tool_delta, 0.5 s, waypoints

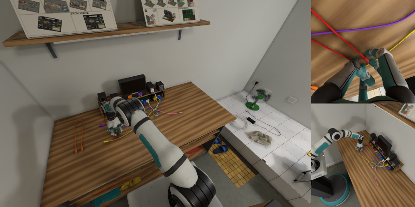R -312 841 563, 9 98 -15, 46 -18 -87, 35, tips 0 28 100, 22 -7 147, 14 20 147, -14 19 147, -21 -7 147. Base. Camera 865, 0 68 73, 100 0 0

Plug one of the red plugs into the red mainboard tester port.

R501498506503500499500t500500501i500500500m500500500r500500500l500500500 B500500500
